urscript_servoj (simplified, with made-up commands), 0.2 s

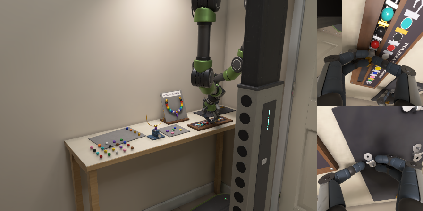R joints 6 7 59 3 -105 9, 395 -255 807, 1 -5 -100, 97 -24 2, 21, tips 0 -19 129, 12 19 130, -12 18 131. L joints -66 -9 80 -39 -59 -88, 261 -68 822, -4 -13 -99, 99 11 -6, 5, tips 0 12 129, 12 -11 131, -12 -9 130. Torso joints 828. Base. Camera -920 1343 1487, 74 -61 -29, -63 -77 -1
right: servoj([0.1031, 0.1245, 1.0377, 0.0562, -1.8400, 0.1569])
right: rq_move(213)
right: set_thumb([0.000, -0.019, 0.129])
right: set_index([0.012, 0.019, 0.130])
right: set_middle([-0.012, 0.018, 0.131])
left: servoj([-1.1490, -0.1532, 1.3961, -0.6824, -1.0247, -1.5354])
left: rq_move(245)
left: set_thumb([0.000, 0.012, 0.129])
left: set_index([0.012, -0.011, 0.131])
left: set_middle([-0.012, -0.009, 0.130])
set_torso([0.828])
set_base([0.000, 0.000, 0.0000])

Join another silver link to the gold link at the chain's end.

right: servoj([0.1045, 0.1297, 1.0271, 0.0579, -1.8347, 0.1594])
right: rq_move(230)
right: set_thumb([0.000, -0.015, 0.129])
right: set_index([0.012, 0.014, 0.130])
right: set_middle([-0.012, 0.013, 0.130])
left: rq_move(248)
left: set_thumb([0.000, 0.010, 0.129])
left: set_index([0.012, -0.010, 0.131])
set_base([0.000, 0.000, -0.0001])
